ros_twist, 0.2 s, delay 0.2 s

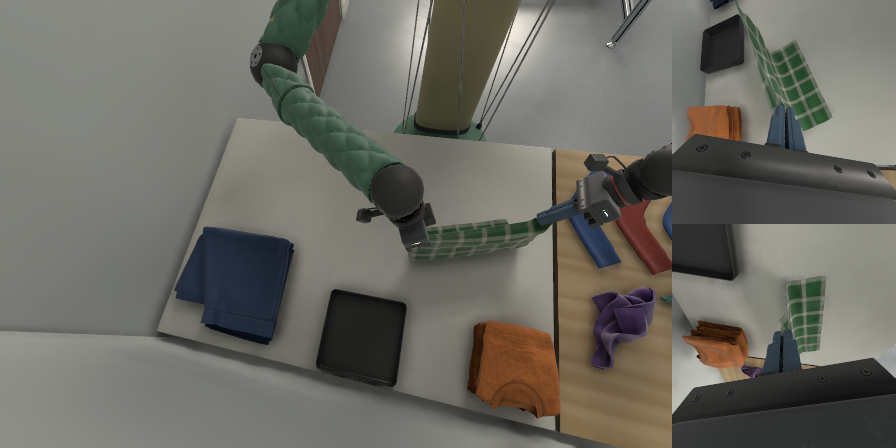R 801 -89 196, 3 29 -96, -93 -34 -13, 2. L 710 165 194, 22 -63 -74, -86 23 -45, 2. Base. Camera 1038 -136 881, -32 -19 -93, -21 97 -13

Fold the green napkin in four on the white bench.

right_twist: {linear: {x: 0.066, y: 0.025, z: -0.065}, angular: {x: -0.01, y: 0.12, z: 0.00}}
right_gripper: {position: 0.000}
left_twist: {linear: {x: 0.065, y: 0.025, z: -0.066}, angular: {x: -0.02, y: 0.05, z: 0.06}}
left_gripper: {position: 0.000}
cmd_vel: {linear: {x: 0.000, y: 0.000}, angular: {z: 0.00}}
